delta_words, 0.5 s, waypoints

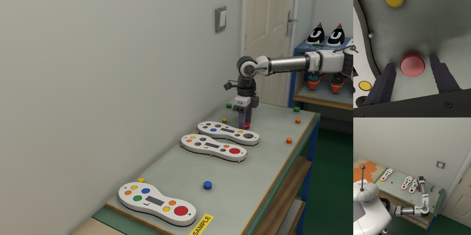R 230 585 1115, 1 100 -1, 55 0 84, 51. Base. Camera 623, -2 44 90, 100 5 0

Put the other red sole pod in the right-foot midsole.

R up 10 close 25 B500500500
